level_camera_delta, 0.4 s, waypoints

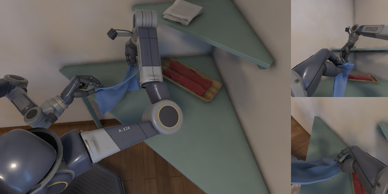R -81 530 564, -6 97 -24, -34 21 92, 0, tips 15 49 122, 25 62 125, 4 40 121, -10 43 56, -22 42 51. L -206 526 442, 86 40 32, -7 72 -69, 0, tips 15 -38 126, 24 -50 126, 6 -51 126, -10 -43 56, -22 -42 51. Base. Camera 776, -4 81 59, 100 5 0

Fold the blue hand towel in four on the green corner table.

R500500500500500500501t502515493i498489497m500498499r500500500l500500500 L500499500500500500501t502475490i496511495m500510494r499501500l501501501 B500499500
